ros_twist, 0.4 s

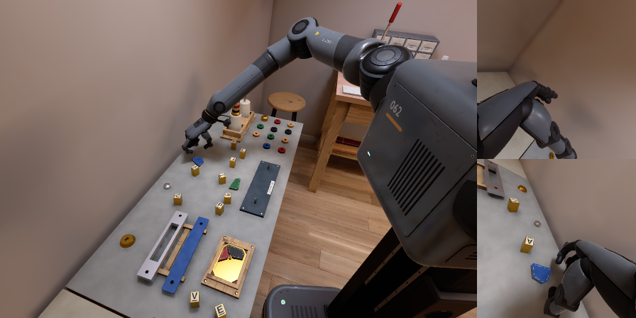R 570 -436 903, -2 -1 -100, 91 41 -2, 29, tips 17 15 108, 27 77 109, 6 44 75, -13 40 67. L 518 308 1289, 45 -88 -16, -86 -47 19, 96, tips 17 13 122, 29 -106 123, 6 -107 125, -18 -107 121. Base. Camera 406 326 1519, 0 -76 -65, -100 -4 5

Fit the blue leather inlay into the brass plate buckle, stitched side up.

right_twist: {linear: {x: -0.001, y: 0.005, z: -0.008}, angular: {x: 0.00, y: 0.00, z: 0.00}}
right_gripper: {position: 0.029}
right_thumb: {thumb_x: 0.000, thumb_y: 0.000, thumb_z: 0.000}
right_index: {index_x: 0.000, index_y: 0.000, index_z: 0.000}
right_middle: {middle_x: 0.000, middle_y: 0.000, middle_z: 0.000}
right_ring: {ring_x: 0.000, ring_y: 0.000, ring_z: 0.000}
left_twist: {linear: {x: 0.000, y: 0.000, z: 0.000}, angular: {x: 0.00, y: 0.00, z: 0.00}}
left_gripper: {position: 0.096}
left_thumb: {thumb_x: 0.000, thumb_y: 0.000, thumb_z: 0.000}
left_index: {index_x: 0.000, index_y: 0.000, index_z: 0.000}
left_middle: {middle_x: 0.000, middle_y: 0.000, middle_z: 0.000}
left_ring: {ring_x: 0.000, ring_y: 0.000, ring_z: 0.000}
cmd_vel: {linear: {x: 0.000, y: 0.000}, angular: {z: 0.000}}
